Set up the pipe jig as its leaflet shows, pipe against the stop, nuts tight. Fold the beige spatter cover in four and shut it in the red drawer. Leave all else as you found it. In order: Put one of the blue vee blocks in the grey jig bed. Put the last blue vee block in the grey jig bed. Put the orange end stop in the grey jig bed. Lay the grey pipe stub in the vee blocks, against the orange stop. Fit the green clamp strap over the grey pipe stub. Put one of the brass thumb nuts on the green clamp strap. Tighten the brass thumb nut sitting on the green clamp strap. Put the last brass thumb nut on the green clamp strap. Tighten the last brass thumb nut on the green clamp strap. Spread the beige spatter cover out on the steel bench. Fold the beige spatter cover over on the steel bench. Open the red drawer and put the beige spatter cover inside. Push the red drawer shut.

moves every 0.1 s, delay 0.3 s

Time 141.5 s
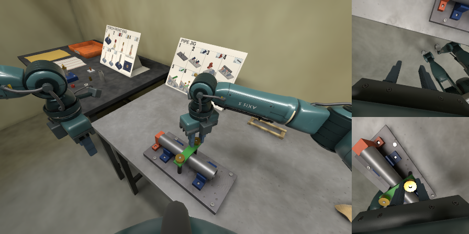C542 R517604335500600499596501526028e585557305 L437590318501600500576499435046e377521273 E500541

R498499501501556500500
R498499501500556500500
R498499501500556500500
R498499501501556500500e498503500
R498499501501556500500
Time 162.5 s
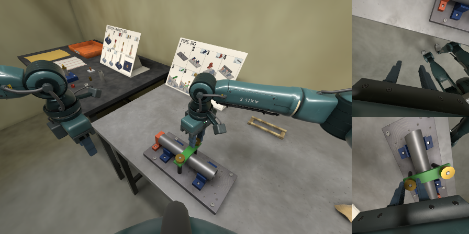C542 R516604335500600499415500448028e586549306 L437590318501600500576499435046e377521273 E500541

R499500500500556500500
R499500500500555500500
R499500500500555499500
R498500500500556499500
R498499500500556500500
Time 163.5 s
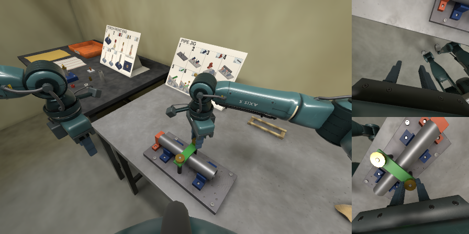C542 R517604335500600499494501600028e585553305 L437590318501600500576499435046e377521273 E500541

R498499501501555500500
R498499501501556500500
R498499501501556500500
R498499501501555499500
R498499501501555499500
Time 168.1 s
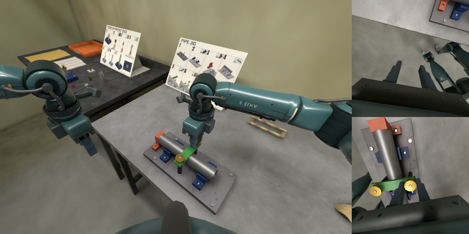C542 R517604335500600500560500580029e585554305 L437590318501600500576499435046e377521273 E500541

R500500500500515500500
R500500500500516500500
R500500500500516500500
R500500500500516500500
R500500500500516500500
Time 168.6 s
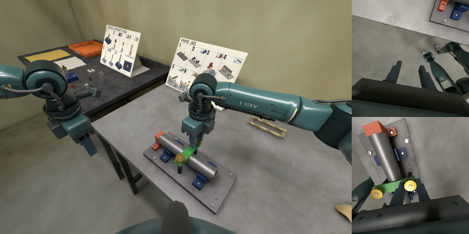C542 R517604335500600500572500569029e585555305 L437590318501600500576499435046e377521273 E500541

R500500500500516500500
R500500500500511500500
R500500500500505500500
hold
hold
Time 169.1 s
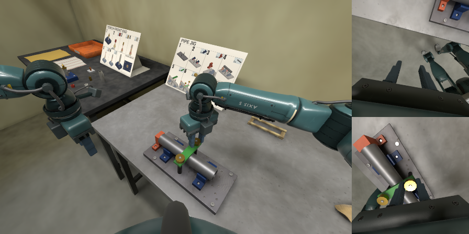C542 R517604335500600500588500547029e585555305 L437590318501600500576499435046e377521273 E500541

R499500500500507500500
R499500500500513500500
R500500500500516500500
R500500499500516500500
R500500499500517500500
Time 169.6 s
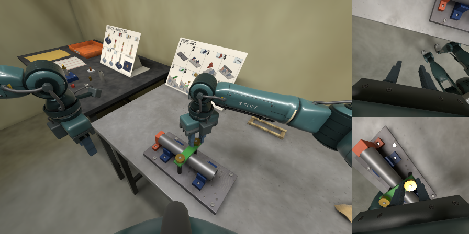C542 R516604335500600500592500539029e585556305 L437590318501600500576499435046e377521273 E500541

R500500499499516500500
R500500499499510500500
hold
hold
R499500499500501500515
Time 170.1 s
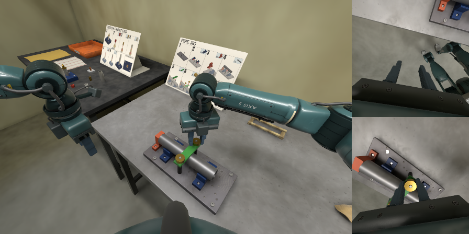C542 R517604335500600499599500512028e585556305 L437590318501600500576499435046e377521273 E500541

hold
hold
hold
R501498500 L501500501500501500503
R500487500 L503500506500505500500
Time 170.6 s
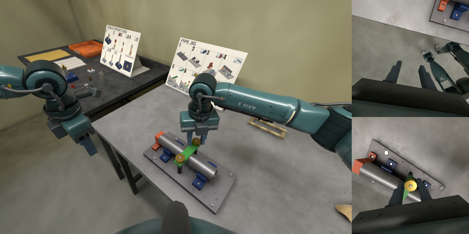C542 R516604335500600499599500511043e585557305 L437590318501600500576499435046e377521273 E500541

R500476502500499500504 L506499513500509500500
R497472506500495500500 L509499519500514500500
R494475511500491500500 L511499524500517500500
R492482515500487500500 L512499525500518500500
R491489517500484500500 L512499525500519500500
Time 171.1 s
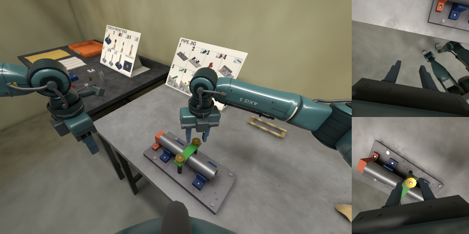C542 R516597335500600499599500512047e584553306 L438590322500600500570499428049e381520278 E500541

R490492518501483500500 L512499525500519500500
R490493518501483500500 L511498525500518500500
R492494516501485500500 L511498525500518500500
R494496512500488500500 L512499525500519500500
R496497507 L512499525500519500500e520499516
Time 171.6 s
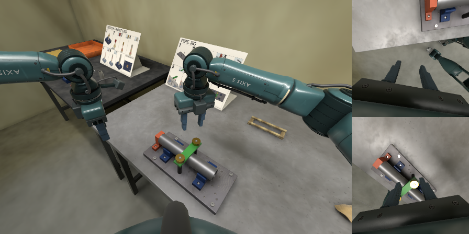C542 R512589344500600500593500538047e576547309 L445590335500600499541499409049e390520288 E500541

L512499525501519500500
R500500500501500500500 L511499525501518500500
L511499525500518500500
L512498526500519500500
L512499526500519500500
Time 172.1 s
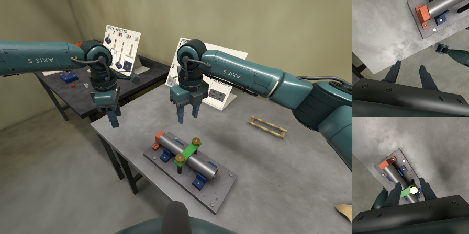C542 R509588348500600500586500551047e573546310 L451589349500600500507499400049e400521297 E500541

L512499525500518500500
L512499525500518500500
L512498525501519500500
L511499524501519500500
L510499521500516500500
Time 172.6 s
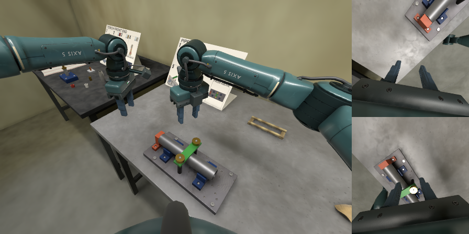C542 R509588348500600500586500551047e573546310 L458588363500600499473499404049e413524305 E500541

L507499516500512500500
L504500509
L501500503501502500500
hold
hold
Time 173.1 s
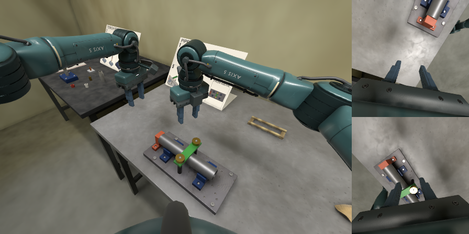C542 R509588348500600500586500551047e573546310 L463588373500600499447499415049e425528309 E500541

hold
B499499499
B497498496
B495496494
B494495492
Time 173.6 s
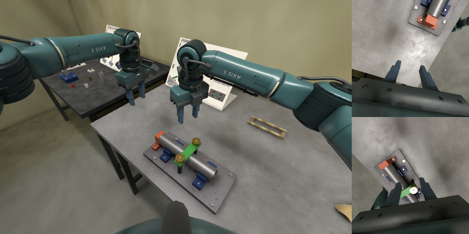C542 R509588348500600500586500551047e573546310 L463588374500600500447500415049e425528309 E500541

B493494491
B493494490
B493495490
B494496491
B495496494
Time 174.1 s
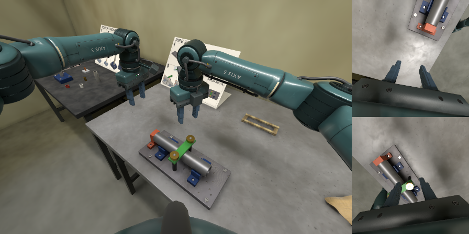C542 R509588348500600500586500551047e573546310 L463588374500600500447500415049e425528309 E500541

B497497496
hold
hold
hold
B499500499
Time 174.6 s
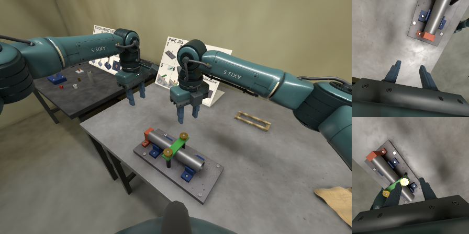C542 R509588348500600500586500551047e573546310 L463588374500600500447500415049e424528309 E500541

B498499498
hold
B499498498
B498498498
B498498497
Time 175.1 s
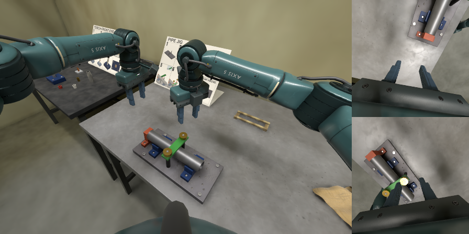C542 R509588348500600500586500551047e573546310 L463588374500600500447500415049e424528309 E500541

B498498497
B497498496
B497498496
B497498496
B497498496
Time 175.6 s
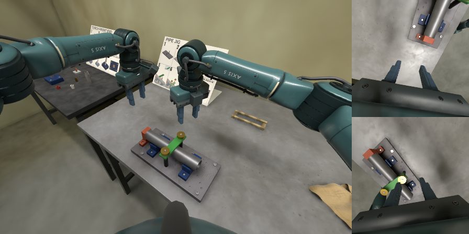C542 R509588348500600500586500551047e573546310 L463588374500600500447500415049e425528309 E500541

B496497495
B496497495
B496497495
B496497495
B496497495
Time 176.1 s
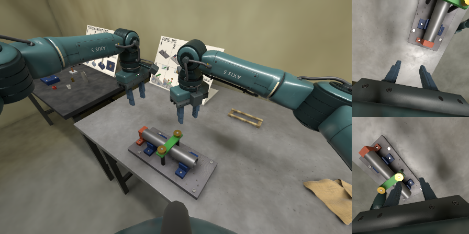C542 R509588348500600500586500551047e573546310 L463588374500600500447500415049e424528309 E500541

B505504506
B509508513
hold
hold
hold
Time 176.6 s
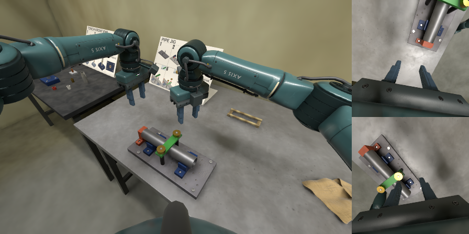C542 R509588348500600500586500551047e573546310 L463587374500600500447500415049e424528309 E500541

hold
L499501501
hold
hold
hold
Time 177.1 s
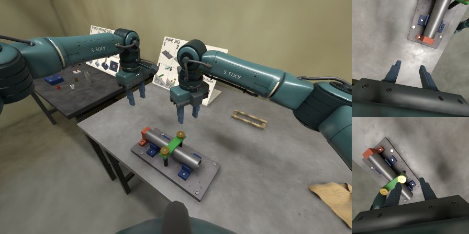C542 R509588348500600500586500551047e573546310 L463588374500600500447500415049e425528309 E500541

hold
hold
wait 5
B498502500
B491508498
B482516496
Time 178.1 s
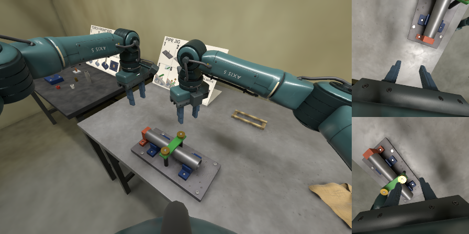C542 R509588348500600500586500551047e573546310 L463588374500600500447500415049e425528309 E500541

B474523495
B470528495
B468529495
B470527495
B475523495
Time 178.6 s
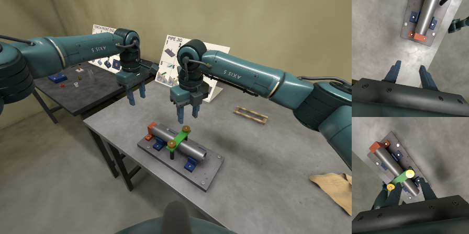C542 R509588348500600500586500551047e573546310 L463588374500600500447500415049e425528309 E500541

B482517496
B491508498
B498500498
B499494495
B497490489
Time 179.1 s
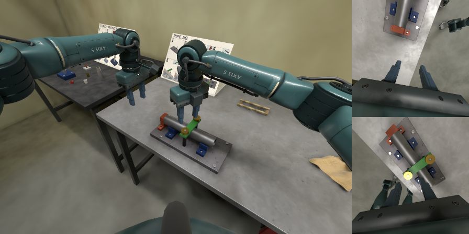C542 R509587348500600500586500551047e574546310 L463587374500600500447500415049e425528310 E500541

B494486483
B492481478
B490477473
B489474469
B488472465
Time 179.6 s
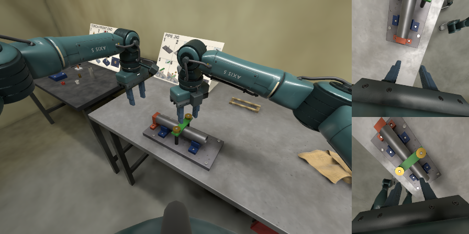C542 R509588348500600500586500551047e574546310 L463588374500600500447500415049e425528309 E500541

B486469462
B485467460
B485466459
B485465458
B484465457
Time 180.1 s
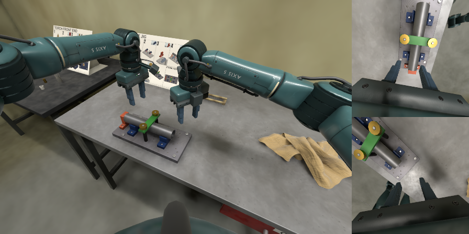C542 R509588348500600500586500551047e573546310 L463588374500600500447500415049e425528309 E500541

B484465458
B485466460
B487468462
B488471464
B488473467
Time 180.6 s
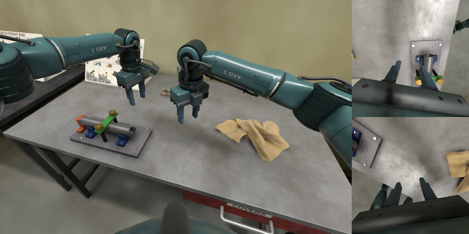C542 R509588348500600500586500551047e573546310 L463588374500600500447500415049e425528309 E500541

B489476471
B492480476
B494484481
B495489487
B497494492
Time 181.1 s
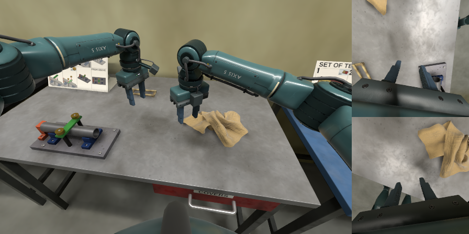C542 R509588348499600500586500551047e573546310 L463587374500600500447500415049e424528309 E500541

B500497496
B504494496
B508487491
B513479485
B517474481
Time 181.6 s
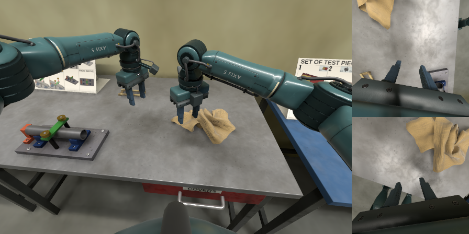C542 R509588348500600500586500551047e574546310 L463588374500600500447500415049e425528309 E500541

B518471479
B518471479
B516474482
B512481486
B507489491
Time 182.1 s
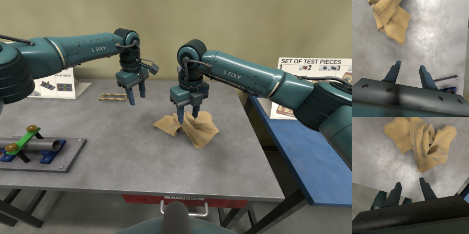C542 R509588348500600500586500551047e573546310 L463588374500600500447500415049e425528309 E500541

hold
hold
hold
hold
hold
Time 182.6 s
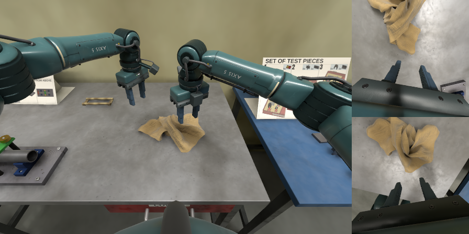C542 R509588348500600500586500551047e573546310 L463588374500600500447500415049e425528309 E500541

R498521500 L498521500
R496541500 L495541500
R495551500 L494552501
R496546500500501500500 L495546501
R498528499 L497529499
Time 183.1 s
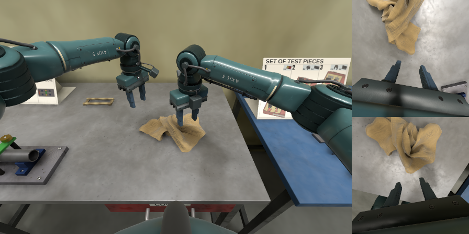C542 R508596348500600500586500550047e573550310 L462596374500600500447500415049e424532310 E500541

hold
R500500500
hold
hold
hold
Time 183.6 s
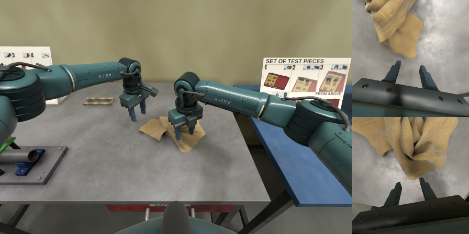C542 R507609348500600500587500550047e572556309 L461609374500600500447500415049e424538310 E500541

R497510502500498500494 L505510497500500500493
R494522505500496500500 L509521493500499500500
R494530505500496500500 L510530492
R495532503500497500500 L508532494500499500500
R497528502 L505529496
R499522500 L502523499
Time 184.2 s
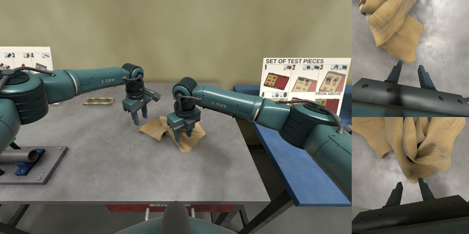C542 R505617349500600500585500553041e569559309 L464616372500600500448500415042e425542310 E500541

R500514500 L500515500
R500508500 L500508500
R500503500
L500501500
hold
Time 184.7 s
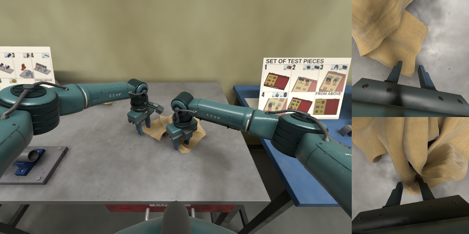C542 R505627350500600500584500554041e566564308 L465627371500600500448500414042e427548310 E500541

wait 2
L500501500
R500502500 L500502500
L500503500
L500503501
L500503500
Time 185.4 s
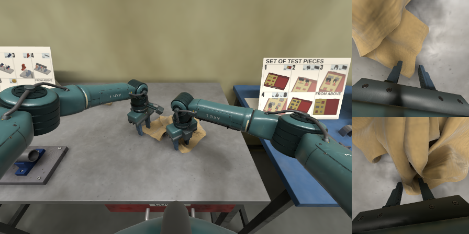C542 R505627350500600500584500554041e566564308 L465628371500600500448500414042e427548310 E500541

R500503500 L500504500
hold
hold
R500503500500500500490 L500503500499500500460
R500503500500500500490 L500503500499500500460
R501503500499500500490 L500503499499500501461
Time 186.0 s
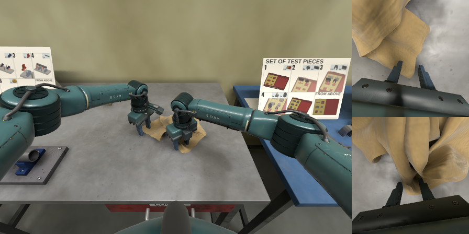C542 R505627350500600500584500554041e566564308 L465628371500600501448501414042e427549311 E500541

R500503499499500501490
R500502499499500501490 L499504499
R500502499499500500490
R500503499500500500490 L499503499
R499503499500500500492
